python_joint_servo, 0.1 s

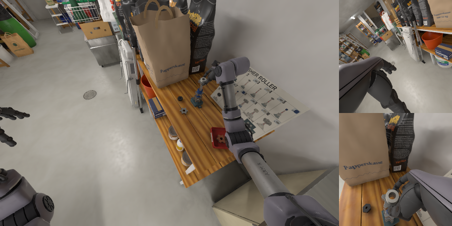R joints 45 25 87 23 -91 45, 661 -421 215, 22 42 -88, 80 -59 -8, 22, tips 13 21 124, 23 71 125, 5 45 63, -12 43 56, -28 40 51. L joints 54 27 96 28 -113 3, 592 425 310, 0 0 -100, -100 0 0, 96, tips 15 12 123, 26 -105 124, 5 -106 125, -16 -106 122, -40 -102 103. Torso joints 801. Base. Camera 226 -25 682, 52 -20 -83, -36 -93 0
right.servo_j([0.779, 0.436, 1.520, 0.410, -1.588, 0.791])
right.gripper.move(0.022)
right.move_thumb(0.013, 0.021, 0.124)
right.move_index(0.023, 0.071, 0.125)
right.move_middle(0.005, 0.045, 0.063)
right.move_ring(-0.012, 0.043, 0.056)
right.move_little(-0.028, 0.040, 0.051)
left.servo_j([0.949, 0.469, 1.680, 0.488, -1.971, 0.053])
left.gripper.move(0.096)
left.move_thumb(0.015, 0.012, 0.123)
left.move_index(0.026, -0.105, 0.124)
left.move_middle(0.005, -0.106, 0.125)
left.move_ring(-0.016, -0.106, 0.122)
left.move_little(-0.040, -0.102, 0.103)
torso.move(0.801)
base.move(0.000, 0.000, 0.000)

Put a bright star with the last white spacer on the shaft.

right.servo_j([0.772, 0.434, 1.519, 0.405, -1.578, 0.794])
right.gripper.move(0.007)
right.move_thumb(0.020, 0.049, 0.116)
right.move_index(0.021, 0.044, 0.116)
right.move_little(-0.027, 0.040, 0.051)
